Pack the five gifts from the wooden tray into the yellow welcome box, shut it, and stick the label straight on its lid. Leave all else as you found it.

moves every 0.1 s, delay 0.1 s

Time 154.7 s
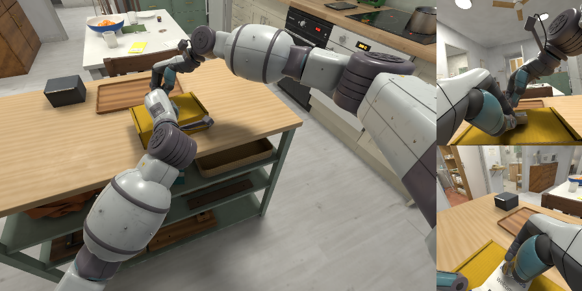C546 R450601407466582454420501560000t521546653i524570655m509555593e586556354 L463600389497567574561560448000t521453653i525437654m509444578e422633251

R518502509e508500498
R511507506e506501498 Lt503490497
R504509502e502503499
R500509500e500504499
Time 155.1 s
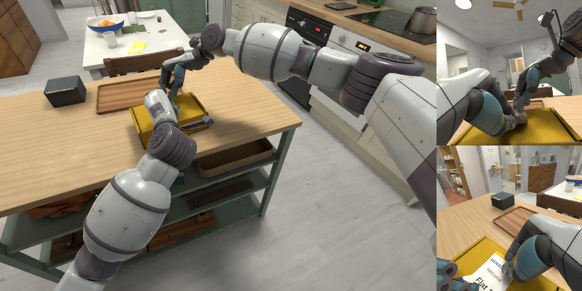C546 R457602411466582454420501560000t521546653i524570655m509555593e589556354 L463600389497567574561560448000t521453653i525437654m509444578e422633251

R500505500e499502500
hold
R499505500t498500500
hold
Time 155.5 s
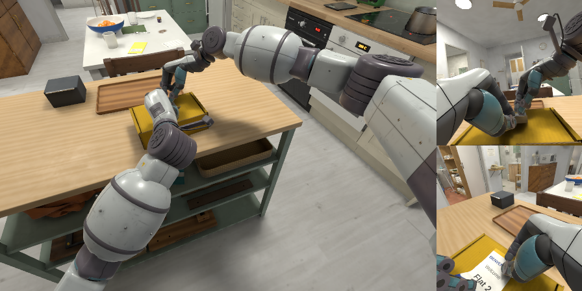C546 R458603411466582454420501560000t523546653i524570655m509555593e589557354 L463600389497567574561560448000t521453653i525437654m509444578e422633251

Rt497499500
hold
Rt496499500
R499504499 L499501501499500499500t502492498i500502500
